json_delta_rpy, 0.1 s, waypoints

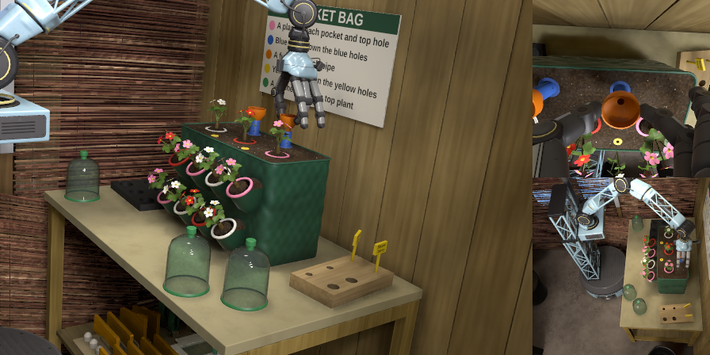R 752 -387 378, 0 0 -100, -10 -99 0, 48, tips 0 -37 176, 30 99 175, 0 34 178, -30 99 175. Camera -540 -1615 682, 68 68 -27, 72 -68 11

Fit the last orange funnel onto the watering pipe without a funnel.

{"arm": {"position": {"x": 0.0, "y": -0.1, "z": -7.2}, "rotation": {"roll": 0.1, "pitch": 0.0, "yaw": 0.5}, "grip": 0.22, "thumb": {"thumb_x": 0.0, "thumb_y": 7.6, "thumb_z": -1.6}, "index": {"index_x": 0.0, "index_y": -0.1, "index_z": 0.1}, "middle": {"middle_x": 0.0, "middle_y": -11.5, "middle_z": -2.7}, "ring": {"ring_x": 0.0, "ring_y": -0.2, "ring_z": 0.1}}}
